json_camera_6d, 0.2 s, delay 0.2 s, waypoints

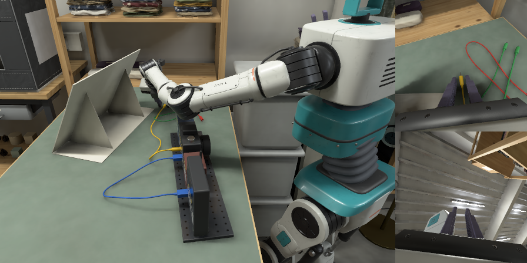R 421 -399 969, -38 -76 -52, -92 25 31, 26. L -151 -124 1263, 10 41 91, 98 9 -15, 28. Base. Camera 549, 1 -86 -51
{"right": {"position": [0.421, -0.399, 0.969], "rotation": [0.112, -0.596, 0.795, -0.917, 0.246, 0.314], "gripper": 0.026}, "left": {"position": [-0.151, -0.124, 1.263], "rotation": [0.145, -0.909, 0.391, 0.985, 0.094, -0.147], "gripper": 0.028}, "base": [0.000, 0.000, 0.000]}

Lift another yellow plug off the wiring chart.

{"right": {"position": [0.421, -0.399, 0.970], "rotation": [0.116, -0.597, 0.793, -0.915, 0.246, 0.319], "gripper": 0.026}, "left": {"position": [-0.151, -0.124, 1.263], "rotation": [0.145, -0.909, 0.391, 0.985, 0.094, -0.147], "gripper": 0.000}, "base": [0.000, 0.000, 0.000]}
